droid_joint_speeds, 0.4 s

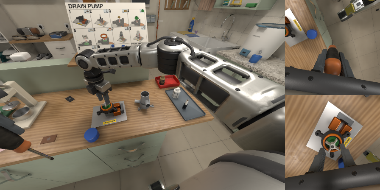R joints 93 0 -100 64 98 -82 112, 496 42 119, 0 1 -100, -76 -65 0, 37. L joints 110 59 -77 132 -60 104 126, 279 200 287, -2 -1 -100, -74 67 1, 29. Torso joints 456. Base. Head -20 44. Camera 117 -28 474, 68 -25 -69, -34 -94 0

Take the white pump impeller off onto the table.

[-0.10, -0.01, -0.04, -0.02, -0.07, 0.08, 0.00, 0.66, 0.00, 0.00, 0.00, 0.00, 0.00, 0.00, 0.00, 1.00, 0.000, 0.000, 0.000, 0.000, 0.00, 0.00]
